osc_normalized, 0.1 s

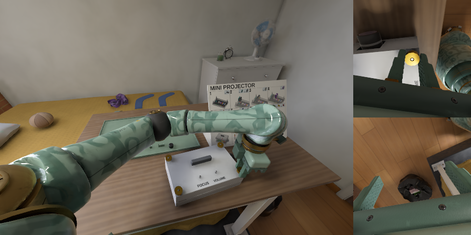R 402 -442 981, 0 0 -100, -56 83 0, 110. L 519 20 884, 0 0 -100, -84 -55 0, 24. Base. Head 36 35. Camera 183 51 1285, 66 47 -58, 58 -81 0

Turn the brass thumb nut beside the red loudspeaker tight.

[0.000, 0.000, 0.000, 0.000, 0.000, 0.000, -1.00, 0.000, 0.000, 0.000, 0.000, 0.000, 0.000, 1.00, 0.000, 0.000, 0.000, 0.000, 0.000]
